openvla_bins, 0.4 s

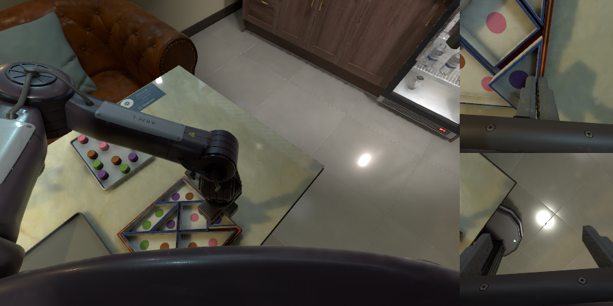R 427 -186 358, 0 51 86, 100 -2 1, 110. L -23 167 630, 0 51 86, 67 -63 38, 2. Base. Camera 696, 0 -52 -86

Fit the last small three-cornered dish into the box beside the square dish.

128 128 128 128 128 128 255 127 136 140 128 129 130 1 128 128 128
